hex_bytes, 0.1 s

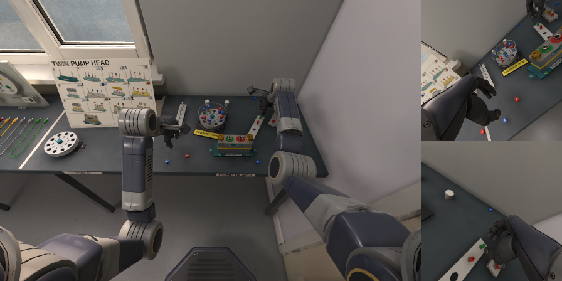R 250 574 629, 0 100 0, 15 0 99, 18, tips 15 30 124, 24 64 125, 6 63 125, -10 40 66, -22 39 60. L -140 504 393, -1 100 -1, -14 -1 -99, 31, tips 15 -24 124, 24 -70 125, 6 -70 125, -10 -40 66, -22 -39 59. Base. Head 0 52. Camera 636, 0 79 61, 100 0 0

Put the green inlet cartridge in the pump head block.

7FE80383B800800800CFB800800800800800800800800800800800800800800800800800800800800800AD4800800800800800800800800800800800800800800800800800800800800
